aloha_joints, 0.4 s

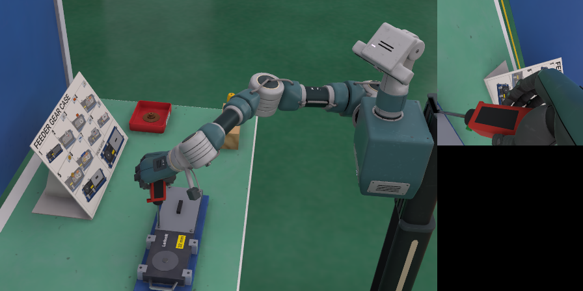R joints 101 -14 -94 52 -125 89 -139, 651 159 230, 11 -52 -85, 97 24 -2, 36, tips 16 17 124, 22 67 125, 4 69 125, -13 70 121, -27 69 109. Torso joints 689. Base. Camera 400 1291 1236, 6 -79 -60, -99 -10 3
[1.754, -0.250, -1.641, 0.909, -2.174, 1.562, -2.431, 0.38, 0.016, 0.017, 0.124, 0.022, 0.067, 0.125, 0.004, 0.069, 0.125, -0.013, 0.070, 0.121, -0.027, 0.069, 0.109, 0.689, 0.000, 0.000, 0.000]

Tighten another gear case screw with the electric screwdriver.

[1.744, -0.252, -1.648, 0.906, -2.177, 1.554, -2.427, 0.23, 0.013, 0.050, 0.115, 0.021, 0.049, 0.119, 0.004, 0.059, 0.122, -0.012, 0.067, 0.120, -0.025, 0.067, 0.109, 0.689, 0.000, 0.000, 0.000]
